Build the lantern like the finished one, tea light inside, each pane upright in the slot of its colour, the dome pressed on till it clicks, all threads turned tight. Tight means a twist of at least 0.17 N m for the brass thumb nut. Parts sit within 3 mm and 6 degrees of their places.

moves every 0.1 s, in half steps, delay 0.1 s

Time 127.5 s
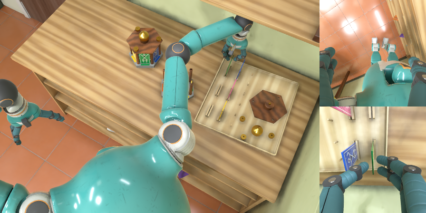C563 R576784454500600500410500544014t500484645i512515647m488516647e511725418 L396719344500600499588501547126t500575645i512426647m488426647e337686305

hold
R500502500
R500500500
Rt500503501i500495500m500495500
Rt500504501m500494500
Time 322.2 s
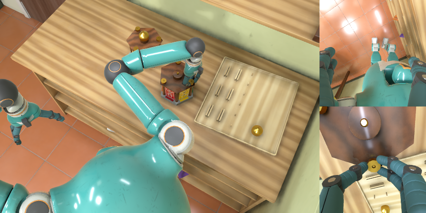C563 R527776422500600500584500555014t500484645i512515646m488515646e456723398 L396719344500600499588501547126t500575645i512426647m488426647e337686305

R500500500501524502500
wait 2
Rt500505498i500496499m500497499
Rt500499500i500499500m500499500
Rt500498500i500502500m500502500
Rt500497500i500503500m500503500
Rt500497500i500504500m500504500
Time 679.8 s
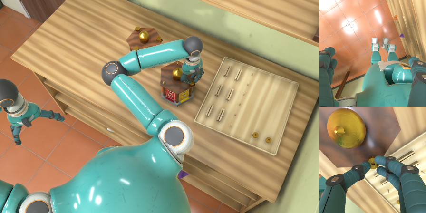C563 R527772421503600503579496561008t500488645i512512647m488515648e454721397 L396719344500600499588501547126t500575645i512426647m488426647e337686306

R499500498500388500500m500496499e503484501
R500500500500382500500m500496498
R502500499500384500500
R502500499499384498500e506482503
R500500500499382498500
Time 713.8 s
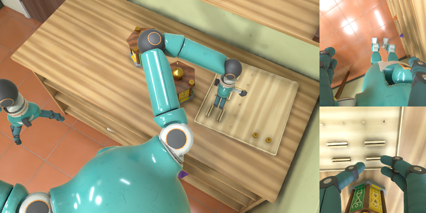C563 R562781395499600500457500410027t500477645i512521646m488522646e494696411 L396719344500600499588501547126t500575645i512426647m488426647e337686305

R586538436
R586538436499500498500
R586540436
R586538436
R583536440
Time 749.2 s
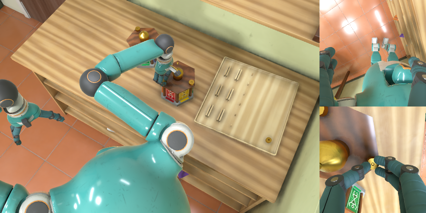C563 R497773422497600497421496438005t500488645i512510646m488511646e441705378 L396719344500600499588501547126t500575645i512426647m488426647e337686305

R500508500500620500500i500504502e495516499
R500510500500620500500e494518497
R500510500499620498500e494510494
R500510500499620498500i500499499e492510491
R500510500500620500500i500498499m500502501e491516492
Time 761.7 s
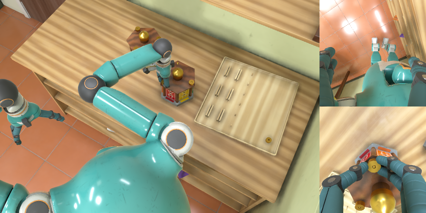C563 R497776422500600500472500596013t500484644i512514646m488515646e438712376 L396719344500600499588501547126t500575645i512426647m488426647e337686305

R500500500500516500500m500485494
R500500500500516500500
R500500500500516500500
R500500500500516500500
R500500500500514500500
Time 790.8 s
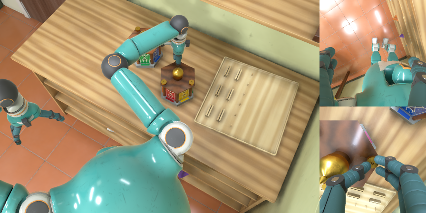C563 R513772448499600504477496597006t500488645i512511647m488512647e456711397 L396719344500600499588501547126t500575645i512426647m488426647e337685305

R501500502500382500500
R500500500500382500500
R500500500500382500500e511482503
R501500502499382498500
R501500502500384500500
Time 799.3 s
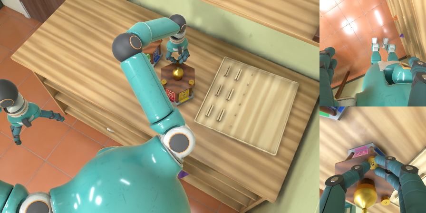C563 R513773448504600501600496508006t500487645i512511647m488511646e467686395 L396719344500600499588501547126t500575645i512426647m488426647e337686305

R499508503500620500500
R501508502501620502500
R500508500501620502500m500500501
R500508500498620501500
R498508501498620501500t500500501m500500502
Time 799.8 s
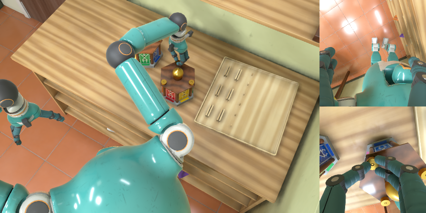C563 R514773448502600497554496416006t500488645i512511647m488511646e463697398 L396719344500600499588501547126t500575645i512426647m488426647e337686305

R498510501500620500500
R500510500502620499500t500499501
R500510500500620500500e496520505
R498510501500620500500t500499500m500501501e499518505
R498510501500620500500
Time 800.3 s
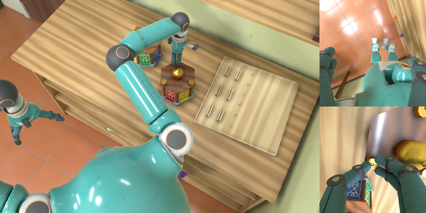C563 R514773448498600497440496420005t500488646i512511647m488511647e462702399 L396719344500600499588501547126t500575645i512426647m488426647e337686305

R498510501502620499500
R500510500500620500500
R501510502500620500500
R501510502500620500500t500499500e489518497
R500510500500620500500e489516497
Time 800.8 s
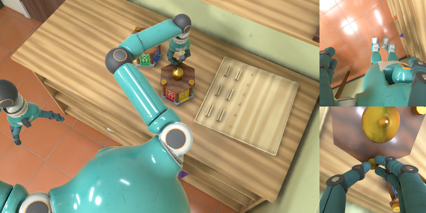C563 R513773448496600501401496516006t500488646i512511647m488511646e459707399 L396719344500600499588501547126t500575645i512426647m488426647e337686305

R500510500500620500500e489520497
R500510500497620499500e489522497
R500510500497620499500e489522497
R500510500500620500500e489524497
R500510500500620500500m500502502e491522496
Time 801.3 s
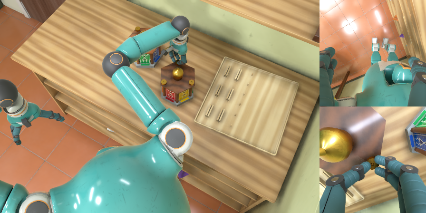C563 R513773448499600505469495595006t500488645i512511647m488511646e456711397 L396719344500600499588501547126t500575645i512426647m488426647e337686306

R500510500498620501500
R500510500498620501500
R500512500498612501500
R500512500498572501500
R501512497498528501500t500501500
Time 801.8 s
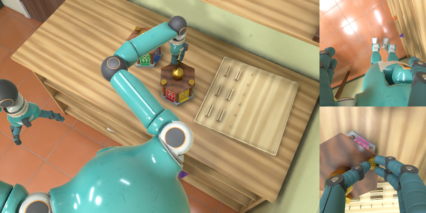C563 R513773448503600504559495580006t500487646i512511647m488510647e455715397 L396719344500600499588501547126t500575645i512426647m488426647e337686305

hold
Rm500503502
hold
R499510498
R499504498m500504502
R499498498498494501500
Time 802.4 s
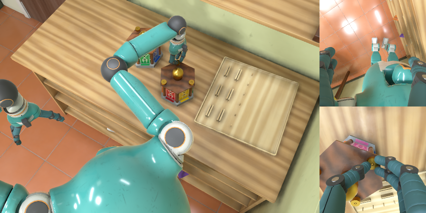C563 R513773448503600504560495580005t500488646i512511647m488511647e455715397 L396719344500600499588501547126t500575645i512426647m488426647e337686305

R501498497498454501500m500504501
R502498499498410501500m500503500e505482501
R500500500500388500500m500499499
R500500500500382500500m500497499
R502500499500382500500e509482504
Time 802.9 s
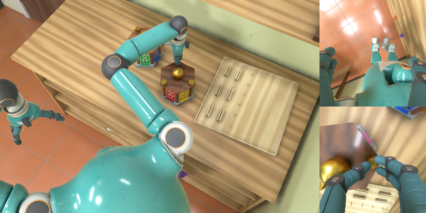C563 R513773448500600504477496597006t500488646i512511647m488512647e456712397 L396719344500600499588501547126t500575645i512426647m488426647e337686305

R502500499500384500500
R500500500500384500500
R501500502500382500500e512482505
R501502502499382498500
R501500502499382498500
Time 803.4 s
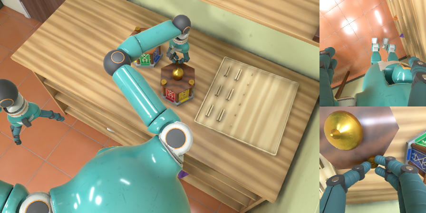C563 R513773448497600501403497524006t500488646i512511647m488511647e459707398 L396719344500600499588501547126t500575645i512426647m488426647e337686305

R501500502500382500500e514480504
R501500502500384500500
R501500502500384500500
R500502500500384500500
R498500501500382500500e508476498
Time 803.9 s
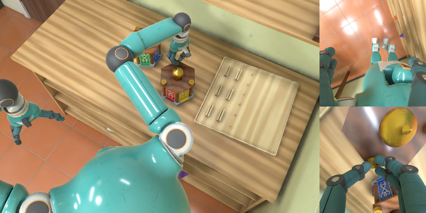C563 R514773448497600498426496433006t500488646i512511647m488511647e461703399 L396719344500600499588501547126t500575645i512426647m488426647e337686305

R498500501499382498500
R498500501500384500500
R500500500500384500500
R500502500500382500500
R498502501500390500500e506478494
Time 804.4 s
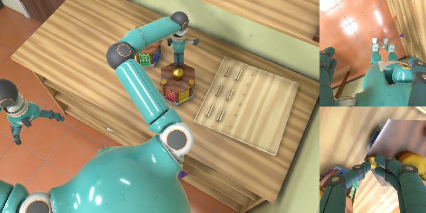C563 R513773448501600496536496407006t500488646i512511647m488511647e463697398 L396719344500600499588501547126t500575645i512426647m488426647e337686306

R498506501500432500500
R500508500500482500500
R502508499500538500500
R503508501500580500500m500501500
R500508500500598500500
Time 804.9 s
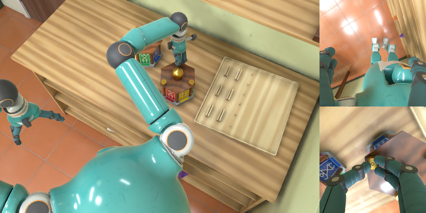C563 R514773448501600496527496404004t500488646i512509646m488511646e463697398 L396719344500600499588501547126t500575645i512426647m488426647e337686305

R500508500500604500500i500502500e496518505
R498508501500604500500i500501500
R498508501500604500500t500499500
R498508501500604500500
R498508501500598500500m500500501
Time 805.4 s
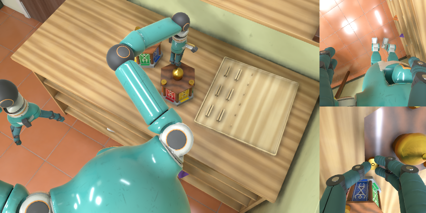C563 R514774448498600497438496421005t500488645i512511647m488511646e462702399 L396719344500600499588501547126t500575645i512426647m488426647e337686306

R498508501500562500500
R499508503500524500500
hold
Rm500501502
hold
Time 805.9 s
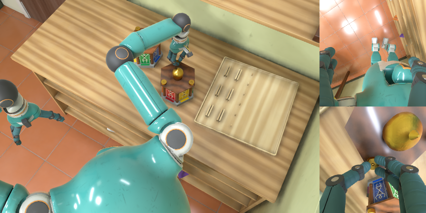C563 R514774448497600498419496441005t500488645i512511647m488511646e461703399 L396719344500600499588501547126t500575645i512426647m488426647e337686306

R499506503t500494500i500505500m500506502
R499500503t500488500i500511500m500515501
R499494503t500490500m500517501
R498494501502500496500
R500496500506500494500m500503500
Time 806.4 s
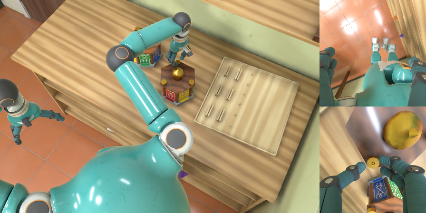C563 R514773448498600498419497441028t500477645i512521647m488525647e461703399 L396719344500600499588501547126t500575645i512426647m488426647e337686306

R500498500504502495500m500498499
Rm500496499
hold
hold
hold
R500502500
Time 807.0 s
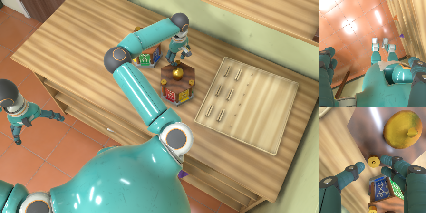C563 R514772448500600500419500442028t500477645i512522647m488522646e459703398 L396719344500600499588501547126t500575645i512426647m488426647e337686306

R500510500
R500518500
R500520500
R499516498
R499508498
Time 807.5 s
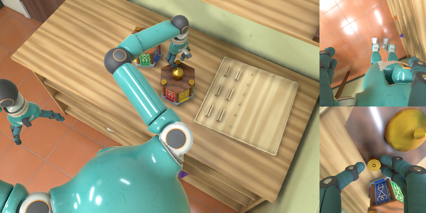C563 R514776448500600500419500442028t500477645i512522647m488522646e459706398 L396719344500600499588501547126t500575645i512426647m488426647e337686306

hold
hold
Rt500505500i500495500m500495500
R503500501
Rt500505500i500495500
R500498500t500505500i500495500m500495500
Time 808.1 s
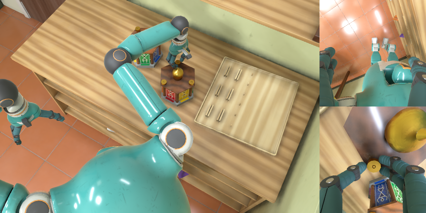C563 R514776448500600500419500442019t500481645i512518647m488519647e459706398 L396719344500600499588501547126t500575645i512426647m488426647e337686306

R500500500502506499500t500502499i500498499m500498499
R500500500502512499500t500508497i500494498m500494498
R500502500500514500500t500514494i500489496m500490496
R500502500500516500500t500517492i500487495m500487495
R500500500500516500500
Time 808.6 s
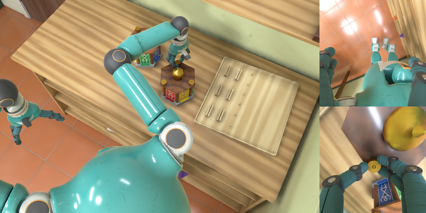C563 R514776448500600501413501450013t500485644i512515646m488516646e459706398 L396719344500600499588501547126t500575645i512426647m488426647e337686306

R500500500500516500500t500517492i500486494m500486495
R500500500500516500500
R500500500500516500500t500518492i500486494m500486495e502496499
R500500500500516500500m500486495
R500500500500516500500i500485495
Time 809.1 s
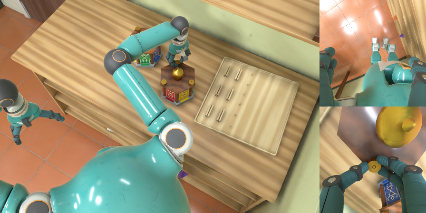C563 R514776448500600500407500464013t500485644i512515646m488516646e459706398 L396719344500600499588501547126t500575645i512426647m488426647e337685305

R500500500500516500500i500485494
R500500500500516500500
R500500500500516500500
R500500500500516500500
R500500500500516500500
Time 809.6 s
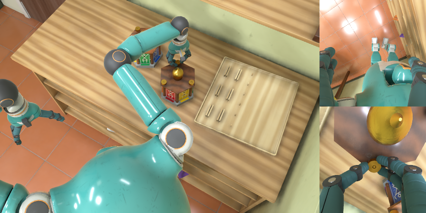C563 R514776448500600500402500479013t500485644i512515646m488515646e459707398 L396719344500600499588501547126t500575645i512426647m488426647e337686305

R500500500500516500500
R500500500500516500500
R500500500500516500500
R500500500500516500500
R498500501500516500500
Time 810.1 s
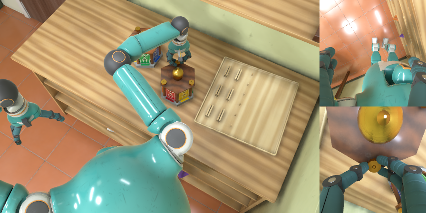C563 R514776448500600500400500494013t500485644i512515646m488516646e459708398 L396719344500600499588501547126t500575645i512426647m488426647e337686305

R498500501500516500500
R500500500500516500500
R500500500500516500500
R500500500499516498500
R498500501499516498500
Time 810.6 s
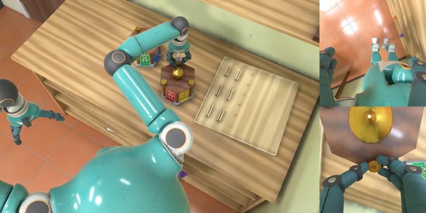C563 R514776448501600500400501507013t500485644i512514646m488515646e458709398 L396719344500600499588501547126t500575645i512426647m488426647e337686305

R498500501500518500500
R500500500500518500500
R500500500500516500500
hold
hold
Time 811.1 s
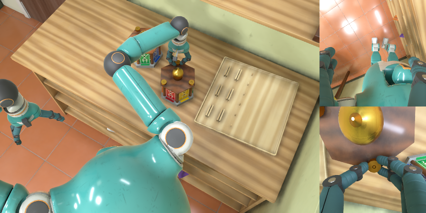C563 R514776448501600500402501520013t500485645i512514646m488515646e458709398 L396719344500600499588501547126t500575645i512426647m488426647e337686305

R500500500502506499500
R500500500502512499500
R500500500500514500500
R500500500500514500500
R500500500500514500500
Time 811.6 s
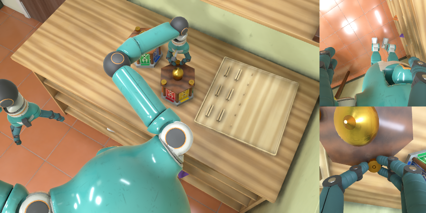C563 R514776448501600500404501529013t500485645i512514646m488515646e458710398 L396719344500600499588501547126t500575645i512426647m488426647e337686305

R500500500500516500500
R500500500500514500500
R500500500500514500500
R500500500500514500500
R500500500500514500500
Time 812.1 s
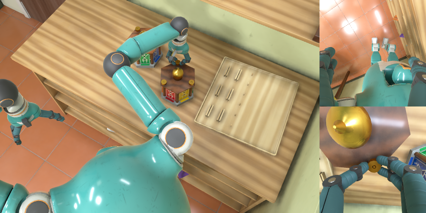C563 R514776448501600500409501541013t500485645i512514646m488515646e457710398 L396719344500600499588501547126t500575645i512426647m488426647e337686305

R500500500500514500500
R500500500500516500500
R498500501500516500500
R498500501500514500500
R500500500500514500500
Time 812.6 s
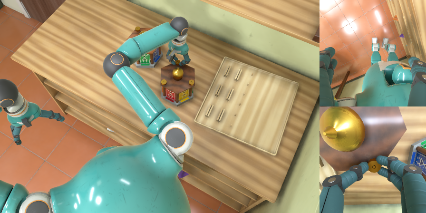C563 R514776448501600500415500552013t500485645i512514646m488515646e457711398 L396719344500600499588501547126t500575645i512426647m488426647e337686305

R500500500500514500500
R501500502500510500500
R499500503500508500500
R499500503500506500500
R500500500500506500500
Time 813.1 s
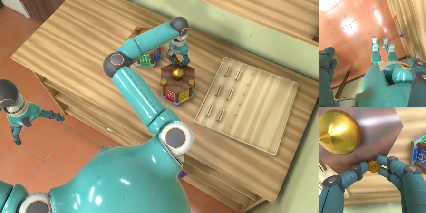C563 R514776448501600500419500559013t500485645i512514646m488515646e457711398 L396719344500600499588501547126t500575645i512426647m488426647e337686305

R500500500500506500500
R499500503500506500500
R499500503500506500500
R501500502500506500500
R501500502500506500500
